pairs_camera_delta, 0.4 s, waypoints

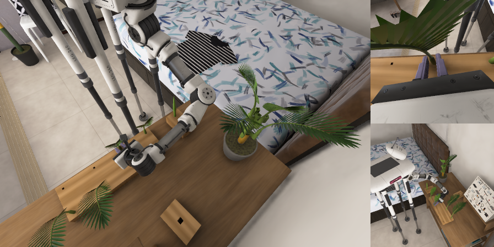R -287 108 748, -65 -14 75, 63 -65 42, 19. Base. Camera 754, 2 -52 -85

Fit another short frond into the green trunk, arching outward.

position x=+0 y=+0 z=+0 rotation rx=+0.0 ry=-0.3 rz=-0.4 grip=-19 | base forward=+0 left=+0 turn_left=+0.0
